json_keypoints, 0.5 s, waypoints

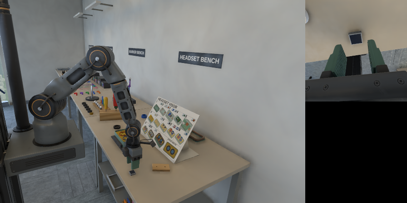R 382 -187 60, 0 0 -100, -2 -100 0, 42. Base. Camera 55 -869 610, 50 81 -29, 86 -51 5
{"arm": {"points": [382.1, -187.1, 180.4, 383.2, -156.2, 60.4, 381.8, -218.0, 60.4]}, "base": [0.0, 0.0, 0.000]}

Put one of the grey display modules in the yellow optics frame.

{"arm": {"points": [381.8, -186.4, 138.1, 383.1, -155.5, 18.1, 381.2, -217.3, 18.1]}, "base": [-0.2, 0.0, 0.000]}
